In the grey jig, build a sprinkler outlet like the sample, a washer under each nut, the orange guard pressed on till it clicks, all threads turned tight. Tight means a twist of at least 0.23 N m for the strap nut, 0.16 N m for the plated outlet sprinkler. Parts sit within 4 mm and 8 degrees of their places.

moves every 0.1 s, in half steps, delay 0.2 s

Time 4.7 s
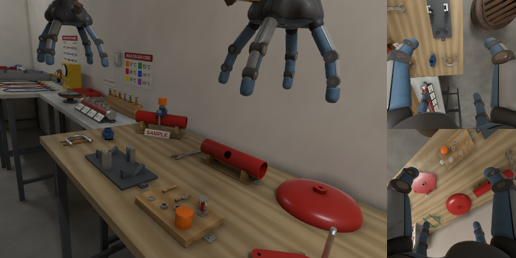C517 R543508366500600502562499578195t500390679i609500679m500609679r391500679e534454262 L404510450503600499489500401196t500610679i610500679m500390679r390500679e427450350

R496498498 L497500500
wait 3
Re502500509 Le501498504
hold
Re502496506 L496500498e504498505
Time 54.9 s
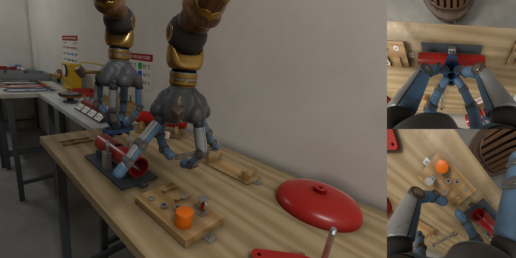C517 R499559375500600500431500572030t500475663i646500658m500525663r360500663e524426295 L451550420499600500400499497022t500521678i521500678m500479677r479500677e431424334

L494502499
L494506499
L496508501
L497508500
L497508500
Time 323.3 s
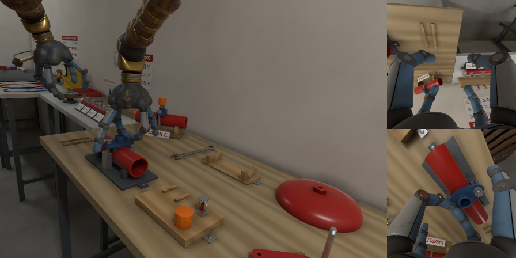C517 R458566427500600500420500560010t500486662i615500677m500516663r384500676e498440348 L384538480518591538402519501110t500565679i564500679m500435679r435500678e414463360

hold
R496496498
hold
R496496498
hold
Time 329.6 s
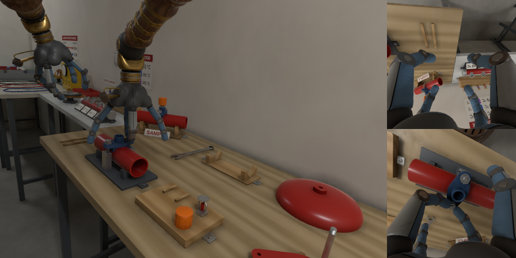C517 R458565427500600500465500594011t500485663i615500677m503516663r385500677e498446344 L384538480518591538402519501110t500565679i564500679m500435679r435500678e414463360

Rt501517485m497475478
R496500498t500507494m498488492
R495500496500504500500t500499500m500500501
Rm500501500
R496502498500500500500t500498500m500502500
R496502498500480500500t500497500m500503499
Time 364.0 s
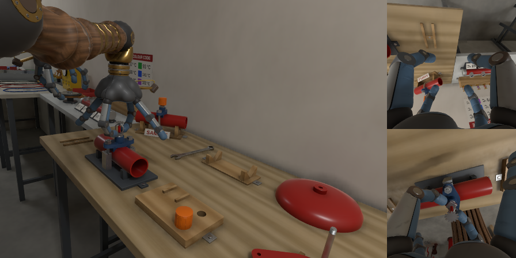C517 R451560421500600499473500404035t500473663i646500658m500527662r356500659e445491317 L383538480518591538402519501110t500565679i564500679m500435679r435500678e414463360

Rt500509500m500492501
Rt500512500m500488500
Rt500501499m500498499
Rt500503497i497500502m500495496r499500499
R498500497500506500500i493500506r501500501
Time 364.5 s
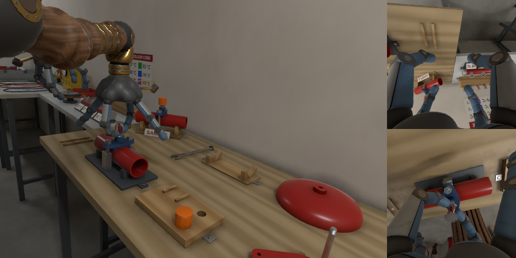C517 R451560421500600500473500404018t500482664i646500658m500519663r357500660e444491317 L383538480518591538402519501110t500565679i564500679m500435679r435500678e414463360

R499498498500536500500t500505498m500494497r503500502
R499498498500566500500t500505498i494500505r504500503
R498500497502586499500t500505497i492500506m500493496r504500503
R498500497502594499500t500505496i492500506m500492495r508500505
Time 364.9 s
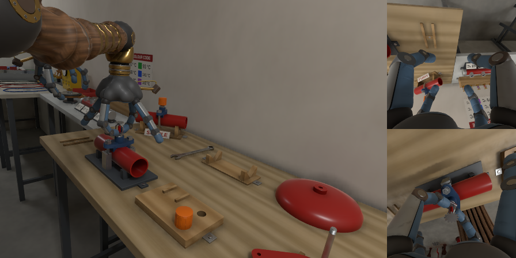C517 R452560421500600499455499411017t500482662i640500663m500519662r360500663e444491317 L383538480518591538402519501110t500565679i564500679m500435679r435500678e414463360

R498500497500596500500t500506496i492500505m501491495r508500506
R497500500500594500500i492500505r508500505
R497500500500594500500t500507496i493500504m502490494r508500505
R499500498502594499500t500507495i492500505m503490493r507500504
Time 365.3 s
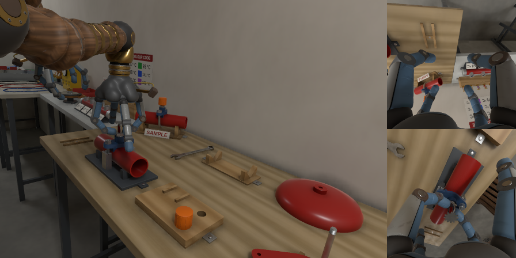C517 R452561420500600500407500463016t500483662i630500669m498518662r368500668e440492317 L383538480518591538402519501110t500565679i564500679m500435679r435500678e414463360

R499500498502594499500i492500504m503489492r508500504
R499500498500594500500t500507495r507500504
R499500498500594500500i495500502r507500503
R499500498500592500500
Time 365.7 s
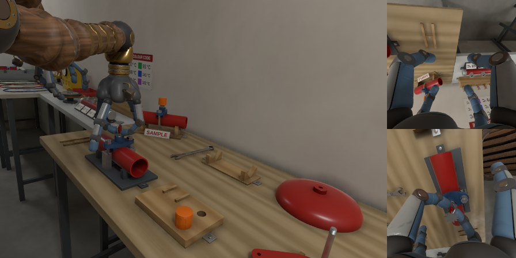C517 R451561420500600500406500535015t500483662i621500675m499518662r377500674e437493317 L383538480518591538402519501110t500565679i564500679m500435679r435500678e414463360

R500500500500592500500i497500501r504500502
R500500500500594500500
R499500498500594500500
R499500498500594500500
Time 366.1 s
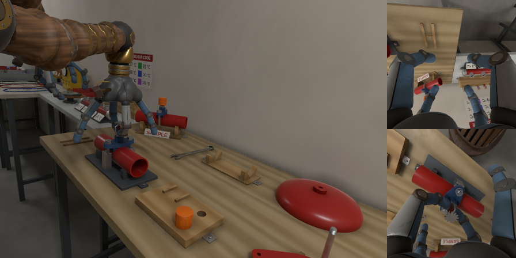C517 R451561421500600500453500588015t500483662i617500676m499518662r383500677e436493317 L383538480518591538402519501110t500565679i564500679m500435679r435500678e414463360

R500500497500594500500
R500500497502594499500
R500500497502594499500
R499500498500592500500
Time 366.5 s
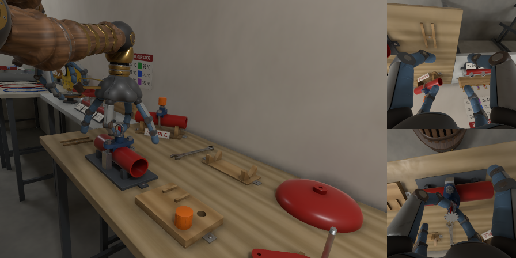C517 R451561421500600500525500597015t500483662i616500677m499518662r384500677e434493318 L383538480518591538402519501110t500565679i564500679m500435679r435500678e414463360

R499500498500592500500
R500500497500594500500
R500500497500594500500
R500500497502594499500
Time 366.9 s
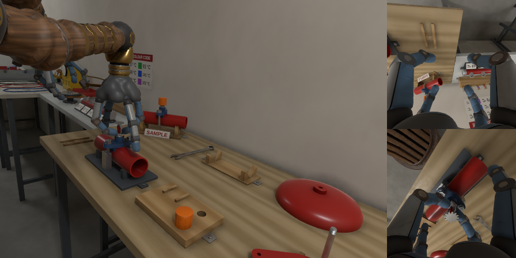C517 R451561421500600500583500556015t500483662i616500677m499518662r384500677e433493318 L383538480518591538402519501110t500565679i564500679m500435679r435500678e414463360

R500500497502594499500
R500500497500594500500
R500500497500594500500
R500500497502594499500
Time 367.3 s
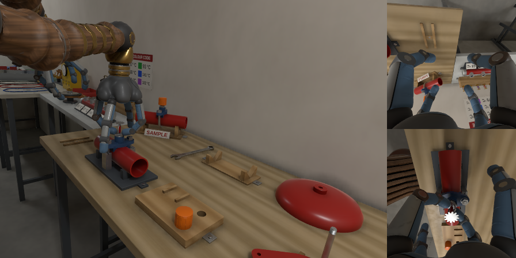C517 R451561421500600500599500485015t500483662i616500677m499518662r384500677e431493318 L383538480518591538402519501110t500565679i564500679m500435679r435500678e414463360

R500500497500594497500m503488492
R499500496499592498500
R499500496500592500500
R500500497500588500500
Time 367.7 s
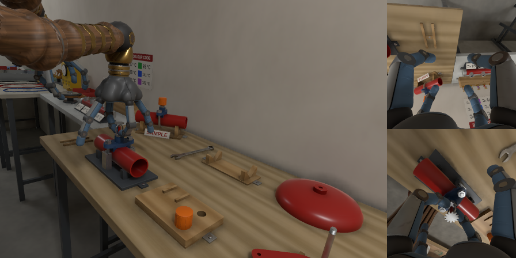C517 R451561421501600500563499423015t500483662i616500677m499518662r384500677e430493318 L383538480518591538402519501110t500565679i564500679m500435679r435500678e414463360

R499500496500572500500
R499500496500554500500
R498500497500532500500
R498500497500516500500
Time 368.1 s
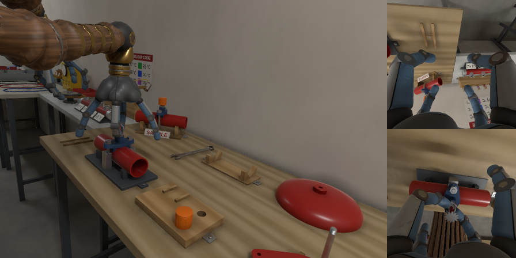C517 R451561421500600500507500400015t500483662i616500677m499517662r384500677e429493319 L383538480518591538402519501110t500565679i564500679m500435679r435500678e414463360

R498500497500510500500
hold
hold
R500500497500500500500t500505497m503492495
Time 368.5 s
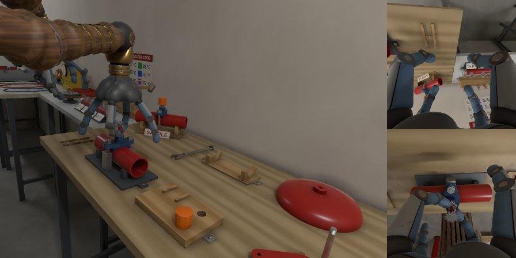C517 R451561421500600500494500400015t500483662i616500677m499517662r384500677e429493319 L383538480518591538402519501110t500565679i564500679m500435679r435500678e414463360

Rt500501499m501498499
Rt500499500m500501500
R498500497500492500500t500498500m500502500
R499500498500462500500t500497500m500503500
R499500498500430500500t500497500m500503500
R499498498500412500500t500493500i510500495m500507500r490500495
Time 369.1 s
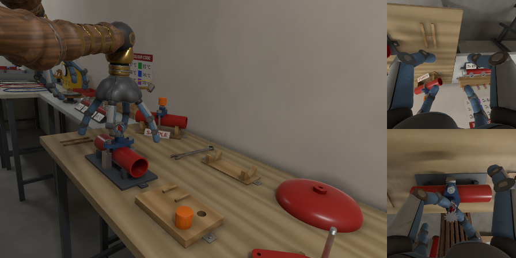C517 R451561421500600499500499400017t500481662i616500677m499518662r384500677e429493319 L383538480518591538402519501110t500565679i564500679m500435679r435500678e414463360

R499498498500406500500t500493501i520500489m501507501r483500491
R499498498500406500500r481500489
R499498498500406500500t500498500i515500490r484500489
R499498498500406500500i512500491r488500491
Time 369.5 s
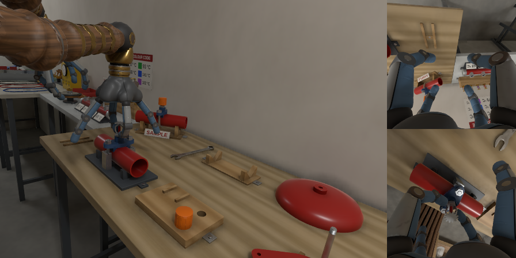C517 R451561421500600499563499422032t500474663i629500670m500525662r372500671e430493319 L383538480518591538402519501110t500565679i564500679m500435679r435500678e414463360

R499498498500406500500i510500493m500501500r491500492
R499498498500406500500i506500495r494500495e514498502
R499500498498406501500i502500498r497500497
R500500497498408501500i501500499r495500496
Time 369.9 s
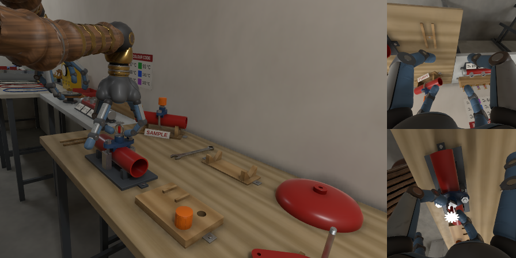C517 R451561421501600500599499485034t500473663i645500658m500527663r357500661e430493318 L383538480518591538402519501110t500565679i564500679m500435679r435500678e414463360

R499498498500408500500r497500497
R499498498500406500500i505500496r498500498
R498498497498406501500
R499498498498406501500i502500498
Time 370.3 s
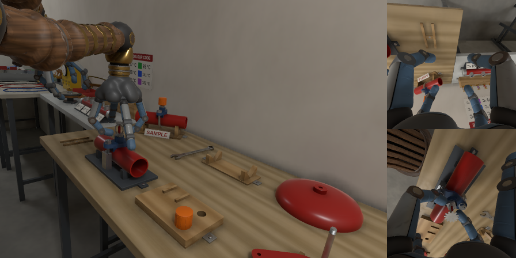C517 R451561421501600500584499555035t500473663i644500660m500527663r354500658e433493318 L383538480518591538402519501110t500565679i564500679m500435679r435500678e414463360

R499500498500408500500
R499500498500428500500
R499498498500452500500
R499498498500470500500
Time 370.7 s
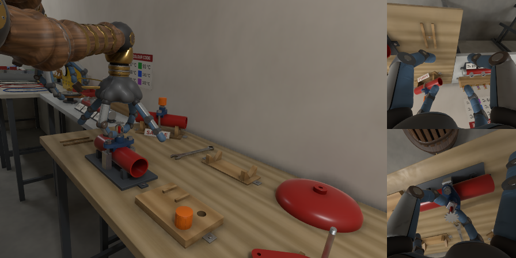C517 R451561421501600500527500596035t500473663i646500657m500527663r354500658e434493318 L383538480518591538402519501110t500565679i564500679m500435679r435500678e414463360

R499498498500484500500
R499498498500494500500
R499500498500498500500
hold
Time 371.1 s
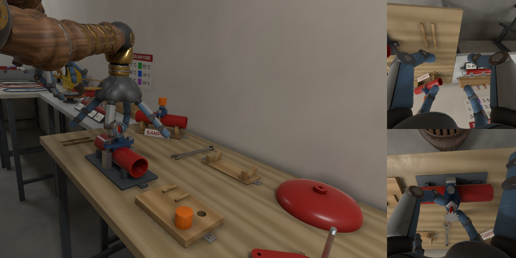C517 R451561421500600500507500600035t500473663i646500657m500527663r354500658e434493318 L383538480518591538402519501110t500565679i564500679m500435679r435500678e414463360

hold
R498498497500498500500t500501500m500498500
Rt500507500m500493500
Rt500512500m500488500
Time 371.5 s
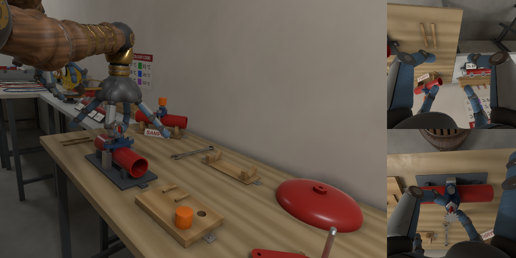C517 R451561421500600500506500600034t500473663i646500657m500527663r354500658e434493318 L383538480518591538402519501110t500565679i564500679m500435679r435500678e414463360

R499498498500502500500t500511500m500489500
Rt500503498i498500502m500494496r502500501
Rt500501498i495500504m500495496r505500504
Rt500504497m500493495r506500505
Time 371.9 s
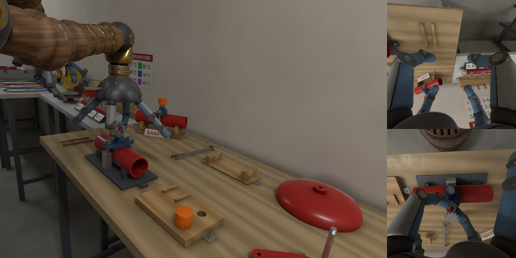C517 R451561421500600499506501600015t500483663i646500657m500518664r354500658e434493318 L383538480518591538402519501110t500565679i564500679m500435679r435500678e414463360

R500500497500506500500i496500503m500494498
R500500497500532500500i495500504m500493497r505500504
R500500497502562499500t500505498i494500505m500492496r505500504
R500502497502582499500t500506497i494500505m500491495r506500504
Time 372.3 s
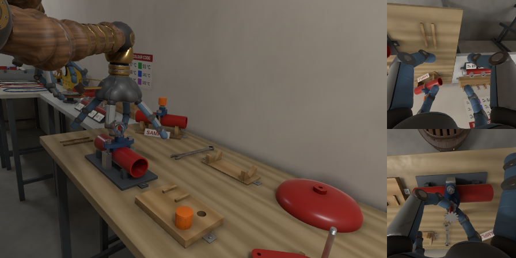C517 R451561421500600499511501599015t500483662i641500662m500517663r360500663e434493318 L383538480518591538402519501110t500565679i564500679m500435679r435500678e414463360

R500502497500592500500t500506496i495500504m499490494r505500504
R500502497500594500500
R500502497500594500500t500507495m500488492r504500503
R500502497500594500500
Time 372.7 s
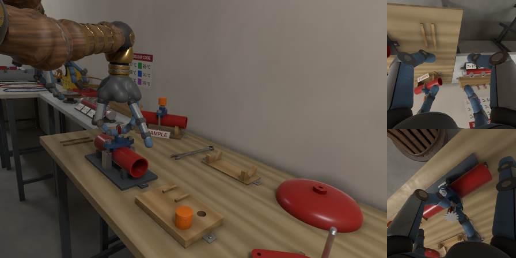C517 R451561421500600500568500573014t500483663i634500667m500517663r366500667e433493318 L383538480518591538402519501110t500565679i564500679m500435679r435500678e414463360

R499502496502594499500
R499502496502582499500t500508494i498500501m500486491r502500501
R499502496500562500500t500509493m500486490r503500502
R499502496500540500500i497500502m500485489r504500502
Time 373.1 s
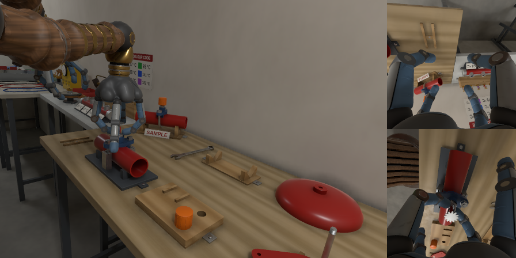C517 R451561421500600500599500511014t500483663i633500668m500517663r370500670e432493318 L383538480518591538402519501110t500565679i564500679m500435679r435500678e414463360

R499502496500524500500t500510493i496500503m500484489r504500502
R499502496500514500500
R499502496499508498500t500511492m500483488r504500502
Rt500512491i499500500m500482487r504500502
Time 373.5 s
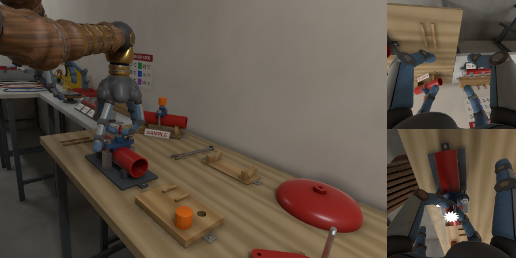C517 R451561421500600500599500483014t500483663i629500671m500517663r374500672e431493318 L383538480518591538402519501110t500565679i564500679m500435679r435500678e414463360

Rm500481486r505500502
Rt500512490i498500501m500480485r504500502
Rt500513490i495500503r504500502
hold
Ri496500502m500480484r503500501
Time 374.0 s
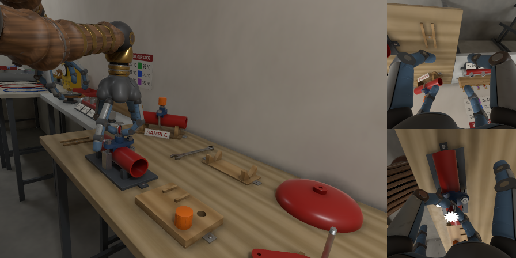C517 R451561421501600500598499481014t500483663i627500672m500517664r380500675e431493319 L383538480518591538402519501110t500565679i564500679m500435679r435500678e414463360

hold
Ri498500501r502500501
Ri497500501
R499502496500508500500
R499502496500520500500
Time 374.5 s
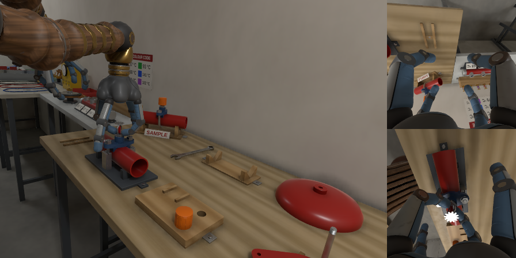C517 R451561421501600500598499481014t500483663i621500675m500517664r384500676e431493319 L383538480518591538402519501110t500565679i564500679m500435679r435500678e414463360

R499502496500524500500i497500501
R499502496500518500500
R499502496500510500500
R500502497500506500500
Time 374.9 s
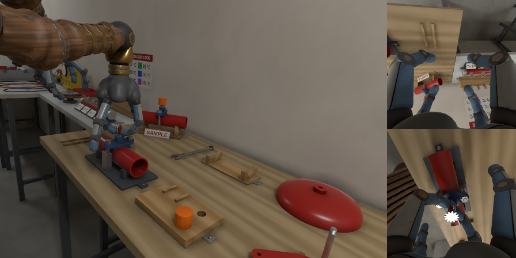C517 R451561421500600500595500469014t500483663i617500677m501517664r384500677e431493318 L383538480518591538402519501110t500565679i564500679m500435679r435500678e414463360

hold
hold
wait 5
R499502496500520500500
R499502496500538500500m498479484
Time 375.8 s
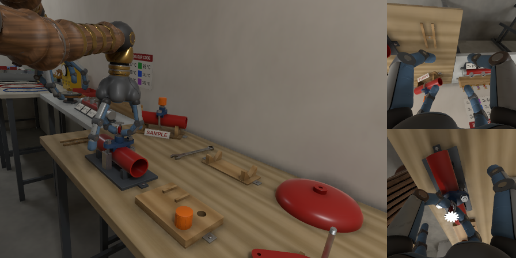C517 R451561421500600500594500466014t500483663i616500677m501517664r384500677e431493319 L383538480518591538402519501110t500565679i564500679m500435679r435500678e414463360

R500502497500540500500
R500504497499536498500
R500504497499528498500
R500504497500518500500
